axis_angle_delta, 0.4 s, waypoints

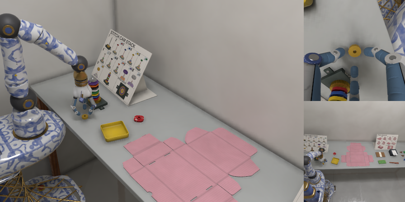R 306 -77 826, -1 0 -100, -51 86 0, 44, tips 0 -30 146, 27 15 147, -26 15 146. Base. Camera -244 -1294 1719, 52 66 -54, 79 -61 2

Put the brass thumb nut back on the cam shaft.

position: -0.1 0.0 -3.0; rotation: -0.30 -0.08 0.95 0.4; index: 0.0 0.0 0.0; middle: 0.0 0.0 0.0
